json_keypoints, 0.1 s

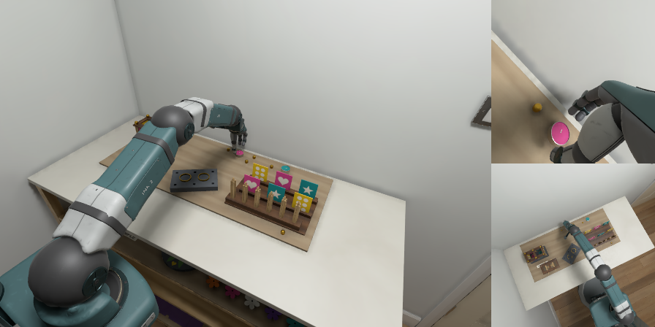R 814 138 59, -1 -2 -100, 98 18 -1, 56, tips 15 12 124, 21 82 125, 4 83 125. Base. Camera -7 -368 724, 69 39 -62, 52 -85 4
{"arm": {"points": [815.3, 139.8, 178.6, 777.0, 131.0, 59.0, 851.7, 144.7, 58.2], "thumb": [15.3, 11.6, 124.2], "index": [21.5, 82.3, 125.4], "middle": [4.0, 82.7, 125.2]}, "base": [0.0, 0.0, 0.000]}

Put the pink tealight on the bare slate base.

{"arm": {"points": [824.9, 136.6, 179.0, 787.3, 129.8, 59.1, 862.1, 142.1, 58.9], "thumb": [15.5, 11.2, 124.1], "index": [21.4, 82.5, 125.4], "middle": [3.9, 83.1, 125.1]}}
